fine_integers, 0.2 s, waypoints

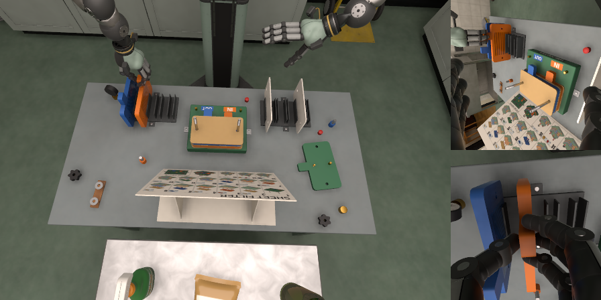R 420 -291 149, 0 0 -100, -2 100 0, 12, tips 0 -14 143, 23 5 145, 0 16 146, -23 1 145. L 393 194 295, 1 -78 -63, 0 63 -78, 126, tips 0 76 145, 23 -74 147, 0 -74 147, -23 -74 147. Base. Camera 987 32 906, -37 1 -93, -4 100 3
42003,-29134,14941,-333,31407,28,1176,0,-1373,14346,2303,490,14511,0,1573,14592,-2303,128,14469,39276,19367,29513,-126,28269,-13492,12610,0,7560,14518,2303,-7437,14681,0,-7375,14673,-2303,-7374,14677,0,0,0

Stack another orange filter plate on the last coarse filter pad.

42018,-29207,16573,-335,31402,29,0,0,127,13646,2303,-110,14211,0,473,14192,-2303,-472,14169,39904,17691,29241,-134,28217,-13623,12610,0,7463,14527,2303,-7427,14688,0,-7299,14709,-2303,-7301,14701,-9,1,1
